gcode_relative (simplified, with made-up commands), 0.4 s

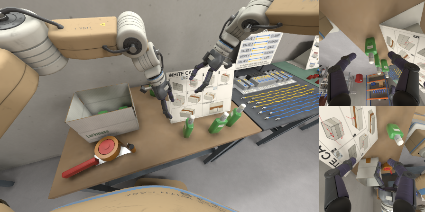R 507 -126 271, -5 40 -91, -99 -12 0, 78, tips 0 -47 146, 0 47 147. L 410 -25 208, -1 -39 -92, 99 -10 4, 78, tips 0 48 146, 0 -47 146. Base. Head 4 48. Camera 98 5 564, 66 5 -75, 7 -100 0

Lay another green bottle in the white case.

T1 G91 G1 X-0.1 Y-0.5 Z0.0 A0.0 B0.0 C0.0 S77.9
T2 G91 G1 X-14.7 Y-65.6 Z-13.3 A-3.2 B2.5 C6.9 S78.9
